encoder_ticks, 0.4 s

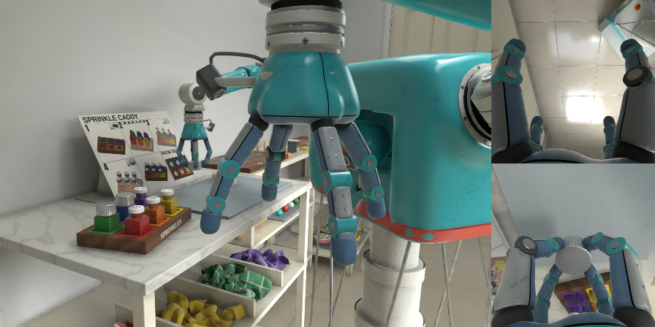R joints 53 104 -60 112 101 -75 -65, 357 -502 121, -1 1 -100, 5 100 1, 35, tips 0 -23 122, 23 0 122, 0 25 122, -25 0 123. L joints 58 79 -29 113 -80 111 -41, 393 372 239, 0 0 -100, 0 -100 0, 126, tips 0 73 123, 73 0 123, 0 -73 123, -73 0 123. Torso joints 404. Base. Camera 516 646 335, -27 -95 -18, -96 27 1
2646,3233,1364,3317,3200,1190,1306,35,0,-23,122,23,0,122,0,25,122,-25,0,123,2712,2946,1718,3336,1139,3314,1582,126,0,73,123,73,0,123,0,-73,123,-73,0,123,404,0,0,2048

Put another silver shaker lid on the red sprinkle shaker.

2773,3007,1350,3239,3123,1077,1086,20,0,-6,114,-3,0,109,0,0,109,1,0,109,2712,2946,1718,3336,1139,3314,1581,126,0,73,123,73,0,123,0,-73,123,-73,0,123,404,0,0,2048
